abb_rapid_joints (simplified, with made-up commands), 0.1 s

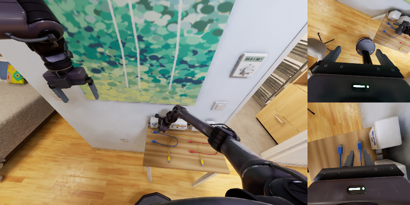R joints 46 24 -58 49 -56 -12 24, 587 -130 68, 15 39 -91, 93 -38 -1, 28. L joints 148 28 -137 91 -78 48 137, 508 227 540, 0 0 -100, 0 -100 0, 110. Torso joints 905. Base. Camera 140 -13 820, 71 -13 -69, -17 -99 0
T_ROB_R: MoveAbsJ [46.5,23.7,-58.0,48.6,-56.4,-12.1,23.9], v10, fine, tool0;
T_ROB_R: g_MoveTo 28.3;
T_ROB_L: MoveAbsJ [147.6,28.1,-137.0,91.2,-78.1,47.8,137.0], v10, fine, tool0;
T_ROB_L: g_MoveTo 110.0;
Set_torso [904.7];
Set_base [0.0,0.0,0.0];

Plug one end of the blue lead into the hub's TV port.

T_ROB_R: MoveAbsJ [47.3,21.1,-59.0,43.8,-54.9,-11.0,21.8], v200, fine, tool0;
Set_base [-0.1,-0.1,0.0];
